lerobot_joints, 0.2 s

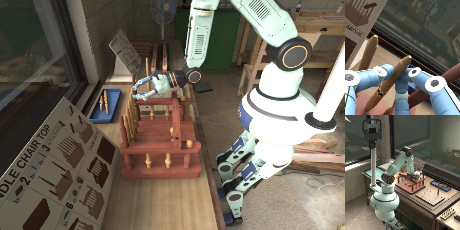R joints 3 38 133 -11 -68 91, 567 11 213, 94 13 -31, 13 -99 0, 5, tips 0 -22 145, 5 1 147, -5 1 147. Torso joints 301. Base. Camera 439 707 633, -3 -79 -61, -100 3 1
{"j1.pos": 3.3, "j2.pos": 37.6, "j3.pos": 132.5, "j4.pos": -11.4, "j5.pos": -68.1, "j6.pos": 91.3, "grip.pos": 4, "thumb_x.pos": 0.0, "thumb_y.pos": -21.7, "thumb_z.pos": 145.4, "index_x.pos": 5.3, "index_y.pos": 1.3, "index_z.pos": 147.2, "middle_x.pos": -4.6, "middle_y.pos": 1.3, "middle_z.pos": 146.6, "t1.pos": 301.0, "forward.pos": 0.0, "left.pos": 0.0, "turn_left.pos": 0.0}

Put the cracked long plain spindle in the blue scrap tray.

{"j1.pos": 2.5, "j2.pos": 32.3, "j3.pos": 133.5, "j4.pos": -10.4, "j5.pos": -64.1, "j6.pos": 91.3, "grip.pos": 16, "thumb_x.pos": 0.0, "thumb_y.pos": -0.5, "thumb_z.pos": 134.6, "index_x.pos": -25.2, "index_y.pos": -14.7, "index_z.pos": 121.0, "middle_x.pos": 24.7, "middle_y.pos": -14.3, "middle_z.pos": 121.3, "t1.pos": 301.2, "forward.pos": 0.1, "left.pos": 0.0, "turn_left.pos": 0.0}
